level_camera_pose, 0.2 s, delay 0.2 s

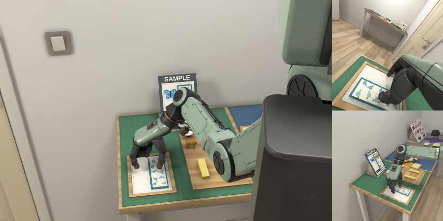R -82 853 968, -4 99 -12, -100 -4 -2, 36, tips 19 18 149, 20 94 150, 8 52 89, -13 48 80. Camera 891, -1 55 84, 100 2 0
R480713492496599488400496498036t500500500i500500500m500500500r500500500

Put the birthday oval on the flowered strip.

R495708500494599491405497532036t500500499
